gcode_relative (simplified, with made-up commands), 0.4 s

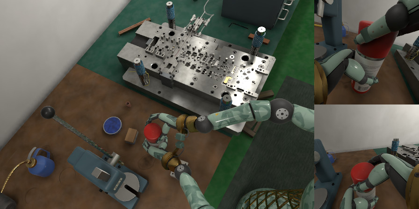R 647 40 161, 43 66 -62, 88 -47 11, 59, tips 14 0 105, 17 71 105, 3 72 105. L 651 34 69, 46 -71 -53, -84 -55 0, 54, tips 14 -7 105, 18 -72 105, 4 -75 105. Camera 383 210 909, 36 -32 -88, -84 -52 -16

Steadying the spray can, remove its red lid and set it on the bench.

T1 G91 G1 X-4.8 Y0.5 Z25.1 A-2.8 B-5.5 C0.2 S43.9
T2 G91 G1 X0.0 Y-0.1 Z0.0 A0.0 B0.0 C0.0 S39.3
